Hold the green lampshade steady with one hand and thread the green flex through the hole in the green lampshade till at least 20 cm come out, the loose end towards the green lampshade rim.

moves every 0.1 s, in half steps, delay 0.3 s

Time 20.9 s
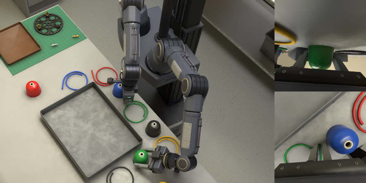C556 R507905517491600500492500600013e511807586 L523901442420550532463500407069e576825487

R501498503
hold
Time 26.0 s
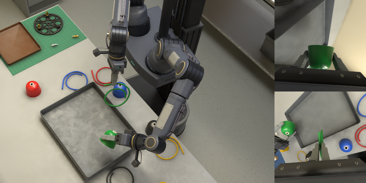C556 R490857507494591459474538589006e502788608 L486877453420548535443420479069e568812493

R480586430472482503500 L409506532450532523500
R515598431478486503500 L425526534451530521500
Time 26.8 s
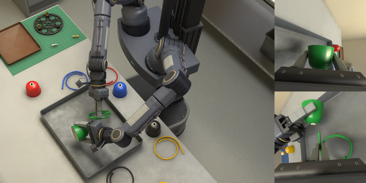C556 R478887481504572430455563563006e481808594 L455888465421549537475419553069e557821487

L501498503
hold
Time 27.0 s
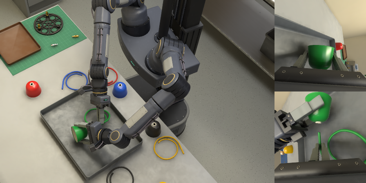C556 R480894477505569428453565560006e480814590 L455892466421549537478421557069e556824485

hold
L499496502
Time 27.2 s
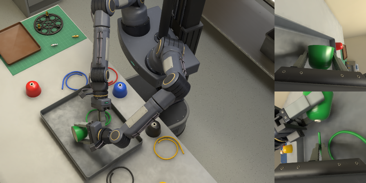C556 R481896476506569427453566558006e479817588 L455892466421549537478421557069e556824485

R497498501
R492496499
R490494499
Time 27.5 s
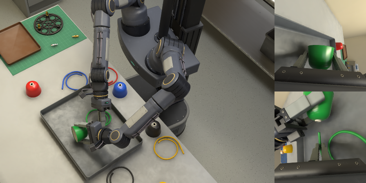C556 R481896476507569428453566558006e479818588 L455892466421549537478421557069e556824485

R490494499
R490494499
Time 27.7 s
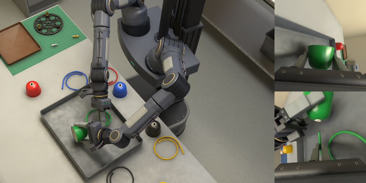C556 R481896476507569428453566558006e479818588 L455892466421549537478421557069e556824485

R489494501
R491494501
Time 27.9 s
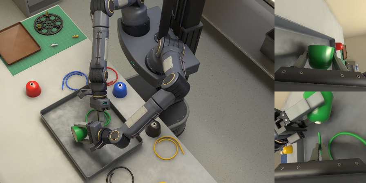C556 R480895475507569428453566558006e478818588 L455892466421549537478421557069e556824485

R492494499
R490494499
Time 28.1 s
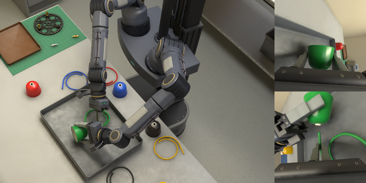C556 R478895475507569428453566558006e478819588 L455892466421549537478421557069e556824485

R490494499
R491496497
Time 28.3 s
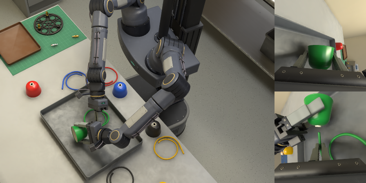C556 R477894475507569428453566558006e477819588 L455892466421549537478421557069e556824485

R492496497
R492496497
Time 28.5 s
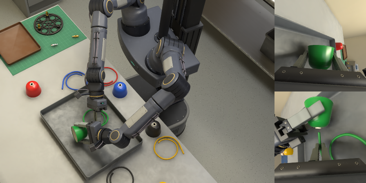C556 R476894474507569428453566559006e477820588 L455892466421549537478421557069e556824485

R492494497
R491494497
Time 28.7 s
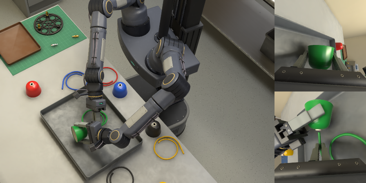C556 R475894474507569428453566558006e476820588 L455892466421549537478421557069e556824485

R490496499
hold
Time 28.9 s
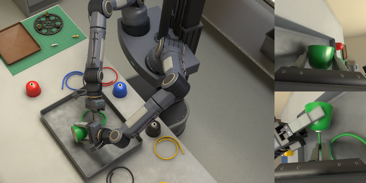C556 R474894473507569428453566559006e476821588 L455892466421549537478421557069e556824485

hold
hold
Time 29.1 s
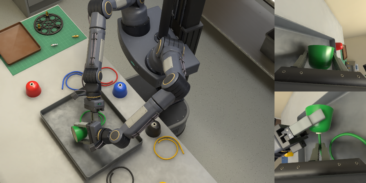C556 R473893473507569428453566559006e476822587 L455892466421549537478421557069e556824485

R492494497
R481492494
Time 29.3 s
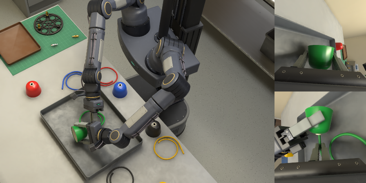C556 R473893472507569428453566558006e475822587 L455892466421549537478421557069e556824485

R477492492
R479494493500500500511
R489494496
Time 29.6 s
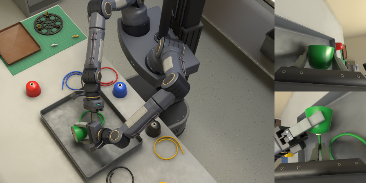C556 R472893472507569428453566558006e475822587 L455892466421549537478421557069e556824485

hold
hold
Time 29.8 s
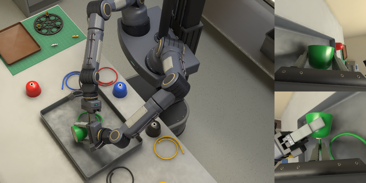C556 R470893471507569428453566559006e474824587 L455892466421549537478421557069e556824485

hold
hold
